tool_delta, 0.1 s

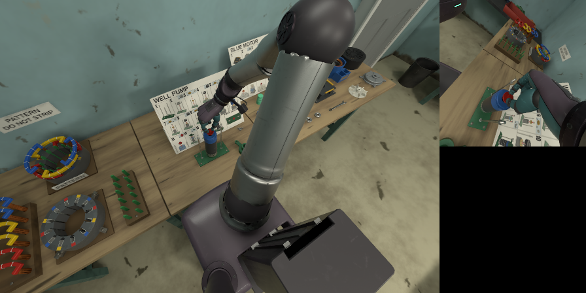R -41 613 433, 0 100 0, -90 0 -43, 1, tips 15 36 124, 16 59 125, 7 45 63, -10 43 55, -22 42 51. Base. Head -31 60. Camera 833, 0 87 50, 100 0 0

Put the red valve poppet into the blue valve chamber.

R500500504500500500499t502511497i501490497m500500500r500500500l501500500 B500500500 E501500
